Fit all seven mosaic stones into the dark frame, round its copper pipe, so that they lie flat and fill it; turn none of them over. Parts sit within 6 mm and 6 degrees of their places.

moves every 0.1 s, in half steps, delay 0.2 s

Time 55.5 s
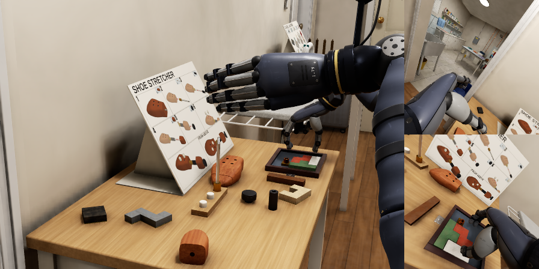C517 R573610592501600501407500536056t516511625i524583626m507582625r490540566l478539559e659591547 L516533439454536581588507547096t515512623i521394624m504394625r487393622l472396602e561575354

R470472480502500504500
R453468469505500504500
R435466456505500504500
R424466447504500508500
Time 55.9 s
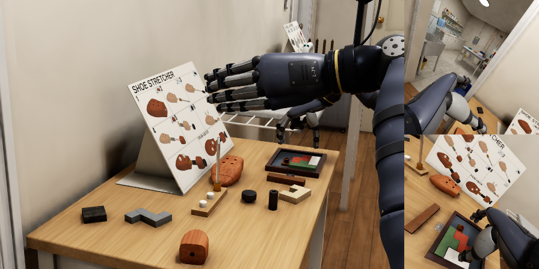C517 R566604588498600502407497536085t515496625i524597626m507597625r490540566l478539559e655590550 L516533439454536581588507547096t515512623i521394624m504394625r487393622l472396602e561575354

R419466444505502509500
R420468439505502509500
R420470436504500511500
R422472435502502510500
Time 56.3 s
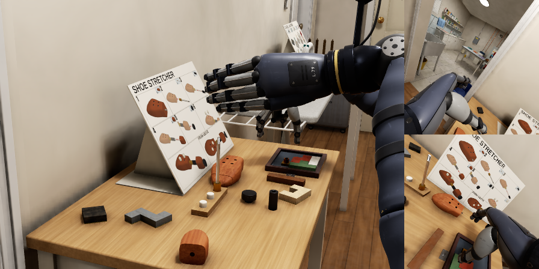C517 R551598578493600506407492537086t515496625i524597626m507597625r490540566l478539559e647590555 L516533439454536581588507547096t515512623i521394624m504394625r487393622l472396602e561575354

R424474432502502510500
R425476430500502510500
R428478430497504510500
R428480427495506509500
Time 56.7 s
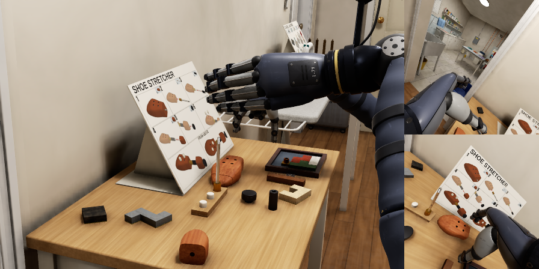C517 R533592563486599508409484538086t515496625i524597626m507597625r490540566l478539559e633589561 L516533439454537581588507547096t515512623i521394624m504394625r487393622l472396602e561575354

R429482426494506508500e409496500
R429486426491506508500e405504486
R429490423488506505500e404510472
R429494423486508504500
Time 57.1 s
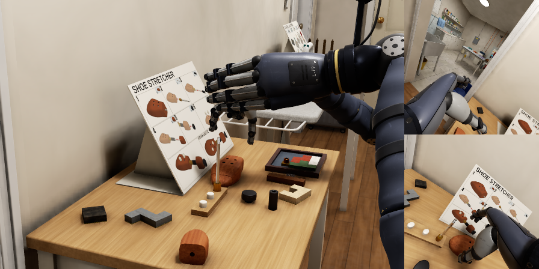C517 R515587545480598504412480543086t515496625i524597626m507597625r490540566l478539559e609587563 L516533439453537581588507547096t515512623i521394624m504394625r487393622l472396602e561575354

R428498424483510504500
R429504426482510503500
R428510427480510502500
R427516429479512501500
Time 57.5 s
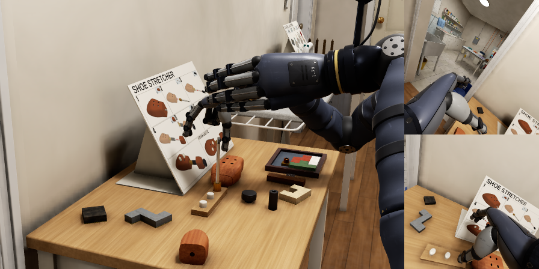C517 R499587528478597494416484552086t515496625i524597626m507597625r490540566l478539559e588590551 L516533439453537581588507547096t515512623i521394624m504394625r487393622l472396602e561575354

R427524432479512501500
R429534436480512502500
R432548441482512500500
R438560449484512500500
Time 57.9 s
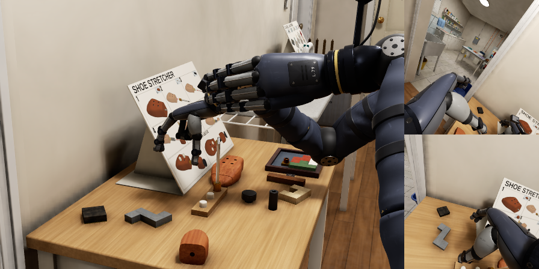C517 R483592512477595481421493561086t515496625i524597626m507597625r490540566l478539559e574593536 L516533438453536581588507547096t515512623i521394624m504394625r487393622l472396602e561575354

R455566463489508501500
R472566477492506501500
R486558491
R496546499
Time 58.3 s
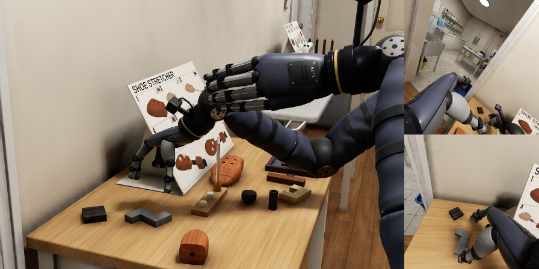C517 R473604503476594474425499566086t515496625i524597626m507597625r490540566l478539559e571595527 L516533438454536581588507547096t515512623i521394624m504394625r487393622l472396602e561575354

R502530501e512508507
R502518501
R502510501
hold
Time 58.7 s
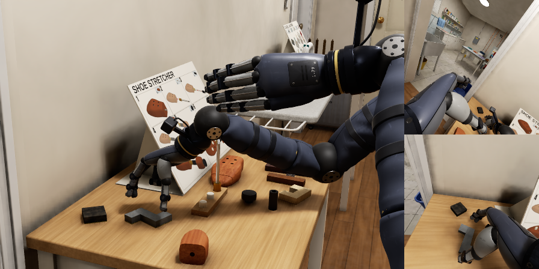C517 R472613503476593473426500567086t515496625i524597626m507597625r490540566l478539559e573598525 L516533438454536581588507547096t515512623i521394624m504394625r487393622l472396602e561575354

hold
R500500500
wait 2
R502510501
R503522500
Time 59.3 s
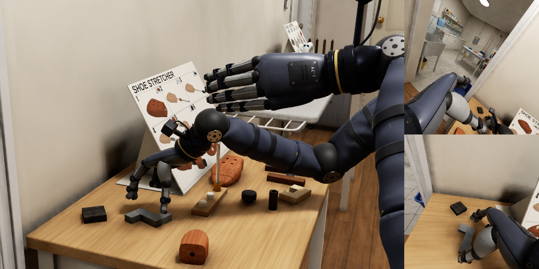C517 R472614503475593473426500567086t515496625i524597626m507597625r490540566l478539559e573598525 L516533439454536581588507547096t515512623i521394624m504394625r487393622l472396602e561575354

R503530500
R500532500499500502500
R500524500
R502512501
